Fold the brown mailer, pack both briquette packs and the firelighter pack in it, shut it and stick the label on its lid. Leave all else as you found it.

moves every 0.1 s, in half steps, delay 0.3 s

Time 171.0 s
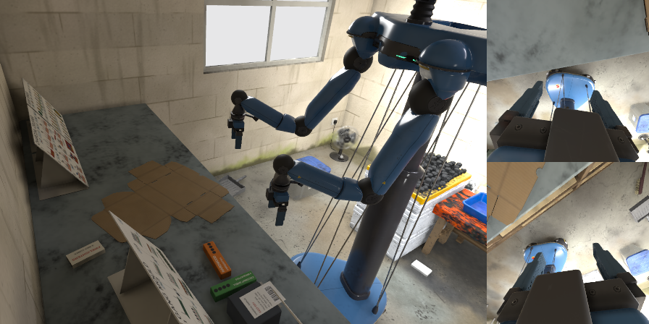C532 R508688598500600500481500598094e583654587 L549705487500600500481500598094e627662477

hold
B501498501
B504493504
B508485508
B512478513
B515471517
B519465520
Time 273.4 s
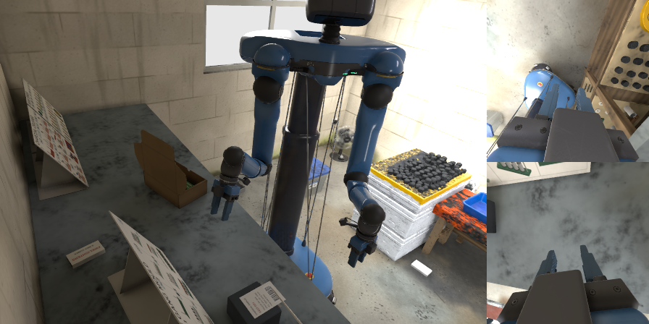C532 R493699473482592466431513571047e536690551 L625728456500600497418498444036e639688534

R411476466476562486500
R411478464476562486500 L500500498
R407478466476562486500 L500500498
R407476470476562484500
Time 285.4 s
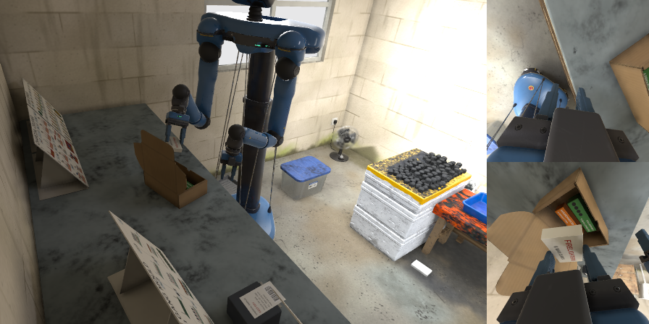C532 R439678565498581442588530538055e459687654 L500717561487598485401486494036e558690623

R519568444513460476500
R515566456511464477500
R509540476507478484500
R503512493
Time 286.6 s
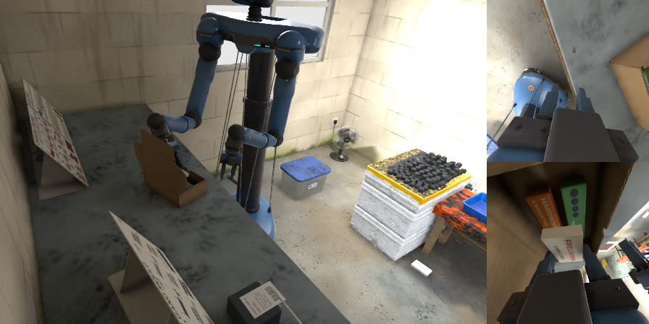C532 R444701546542583463566500575055e449678637 L499717561487598485401486494036e557690623

R499538503
R500530500500500500510
R500516500500500500509
R500512500500500500500
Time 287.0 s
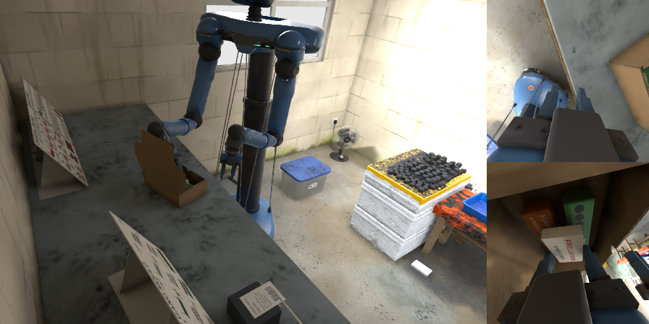C532 R443711546542583464566500575055e450679639 L499717561487598485401486494036e557690623

hold
hold
hold
R501494502
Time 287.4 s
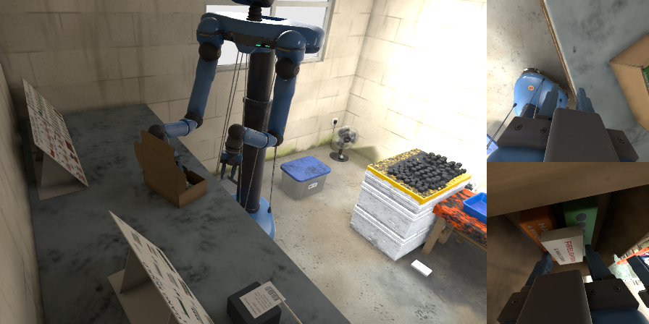C532 R444715546542583463566500576064e450680640 L499717561487598485401486494036e558690623

R501478502
R500460500
R500444500
R500440500
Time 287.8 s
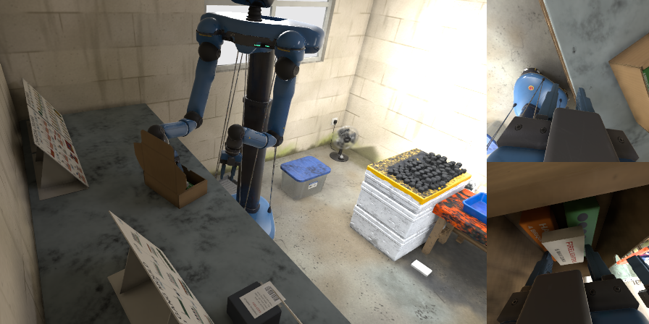C532 R443714546542583464566500576064e450680640 L499717561487598485401486494036e557690623

R500460500
hold
hold
hold
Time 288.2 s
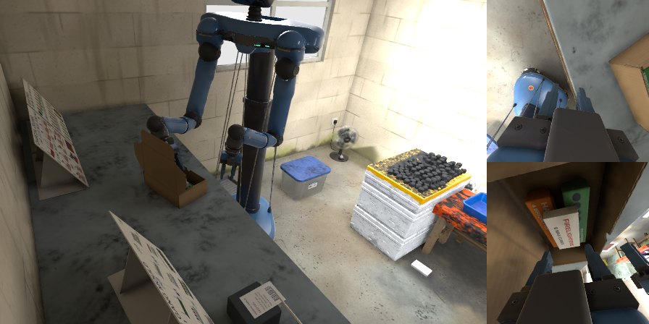C532 R443702546542583463566500575064e449679638 L499717561487598485401486494036e557690623

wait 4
R501496502 L500496500
R501486502e500486500 L500486500e500486500
R500472500e500470500 L500472500e501470502
R500460500e499460498 L500460500e500460500
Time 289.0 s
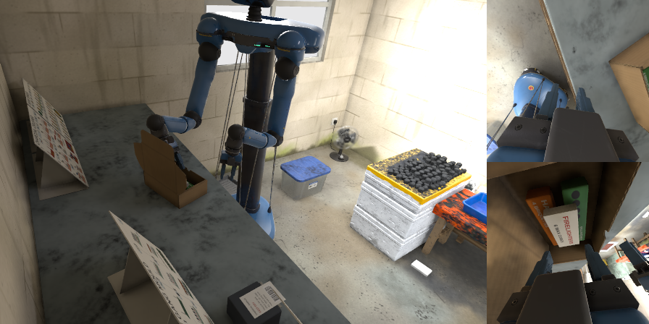C532 R443702546542583463566500576064e449678637 L499717561487598485401486494036e557690623

R499450503e499458498 L501452502e499460498
R498446501e498458497 L501448502e498460497
R500454500e499458498 L500454500e499460498
R500460500e500458500 L500460500e500460500
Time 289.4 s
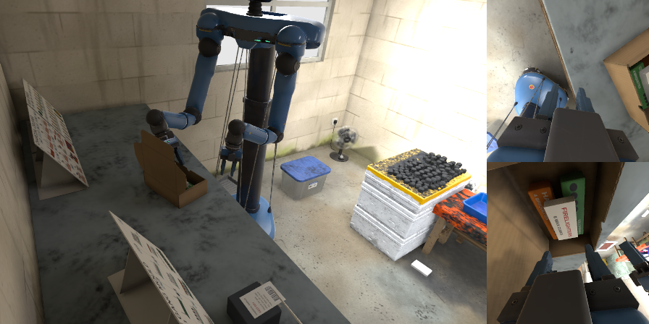C532 R443695546542583464566500576064e449673637 L499709561487598485401486494036e557684623

R500462500e500460500 L500462500e500460500
R500462500e500460500 L500462500e500460500
R500460500e500460500 L500460500e500460500
R500458500e500460500 L500458500e500460500
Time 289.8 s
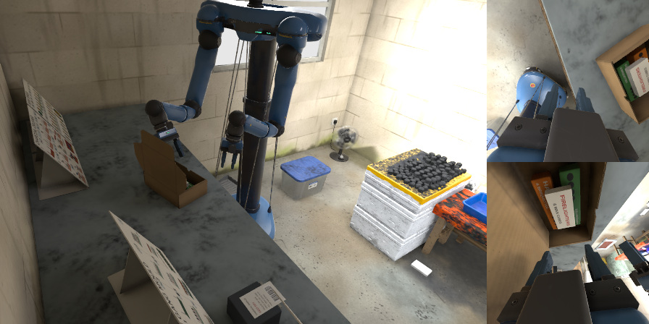C532 R443684546542583464566500576064e449664637 L499699561487598485401486494036e557675623

R500458500e500460500 L501458502e500460500
R500462500e500460500 L500462500e501460502
R500466500e501460502 L500468500e502460503
R501476502e502466503 L500476500e505464504
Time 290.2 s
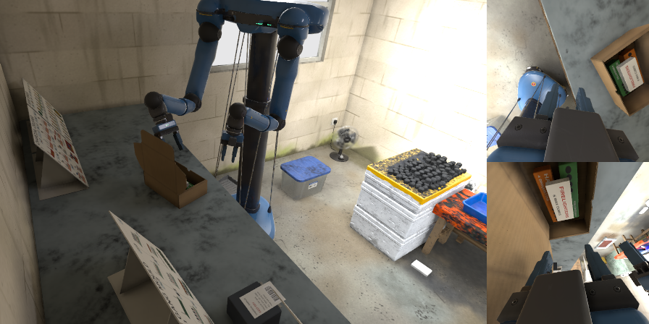C532 R443675546542583463566500576064e449655637 L499690561487598485401486494036e557666623

hold
hold
hold
hold
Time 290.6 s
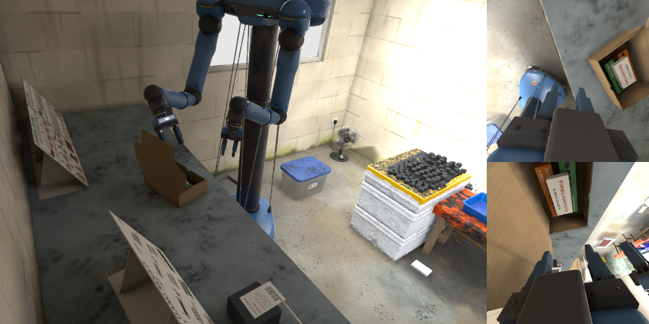C532 R443669546542583463565500576064e449646637 L499684561487598485401486494036e557658623

L500498500
R500494500499498498470 L496492500500502500464
R494470501492494495500 L472464489499516505500
R488446503486490492500 L446436477496530512500
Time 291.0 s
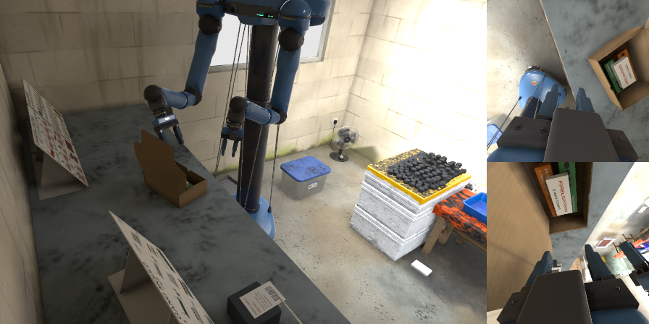C532 R443669546542583464566500576064e449646637 L499684561487598485401486494036e557657623

R482436501483490492500 L430430470497534514500
R477436497484490489500 L422436468497534514500
R475438497483492487500 L418438466497534514500
R469444495484494489500 L418440466497534514500
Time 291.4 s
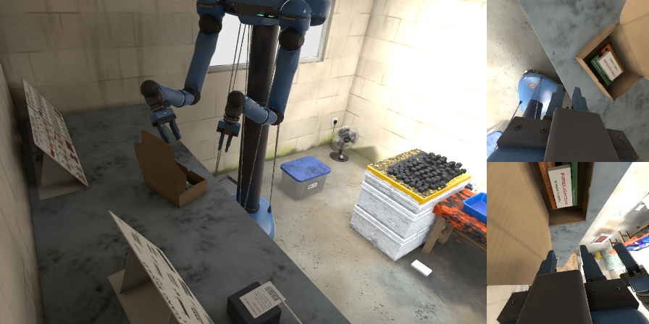C532 R442661547547579460562503579040e447645637 L491675557479597486402480509014e553657618

R457456491489498490500 L419440467497534514500
R448470487494502490500 L420438469494534513500
R444480485498506489500 L420438469494534513500
R441488484503508489500 L420442469497534514500
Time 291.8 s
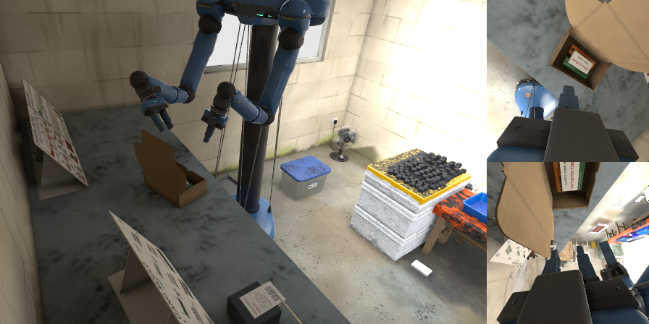C532 R435649546556569454558508581034e441643635 L473661550466594491411471535000e540652605

R440496485506510491500 L421454471498538515500
R445500487509510492500 L431468474498540515500
R469502491506506494500 L460482484496526509500
R491500496 L488494496498510504500
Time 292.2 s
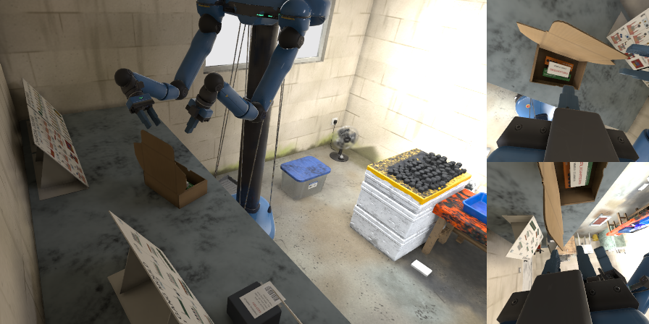C532 R422645542559564451562503578034e433637632 L455649543456590499427464558000e528643592

hold
hold
hold
hold
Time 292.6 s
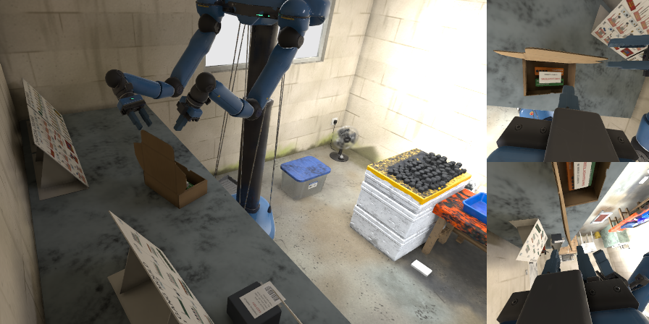C532 R416645541559564451565498576034e428633629 L447646540451587506439462570000e522637586

hold
R500500500 L497500499
L498500501
hold
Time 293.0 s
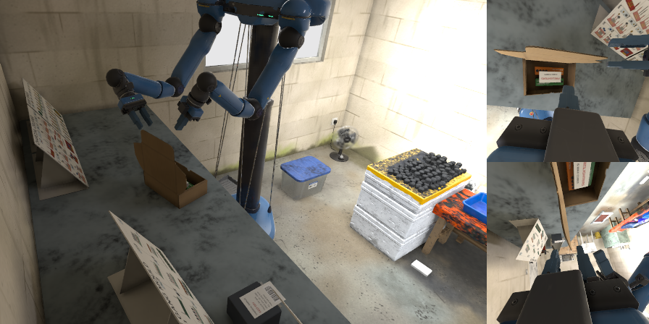C532 R416645541559564451565498576034e428633629 L448646541451587505439462570000e523637586

hold
R502526503498502504500
R503552505494502506500
R503554505
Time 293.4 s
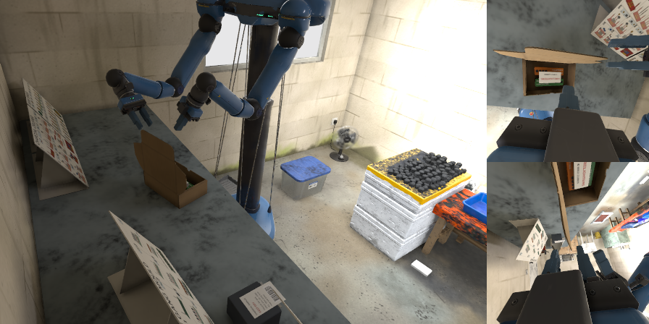C532 R416645541559564451565498576034e428633629 L447646541451587505439462569000e522637586

R499542503498500501466
R498522501
R500506500
hold
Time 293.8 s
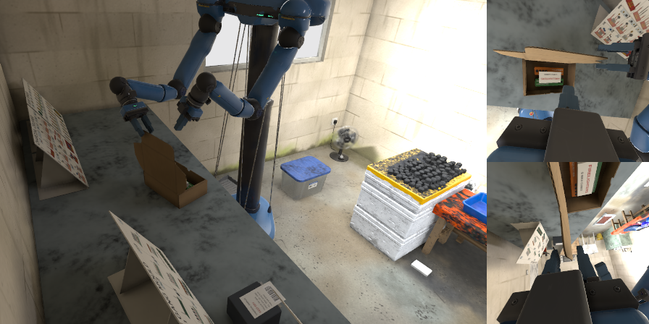C532 R417655542557564449565502576034e431637632 L447646541451587505439462569000e523637586

hold
hold
R501500502497500502500
R508504509483500515500
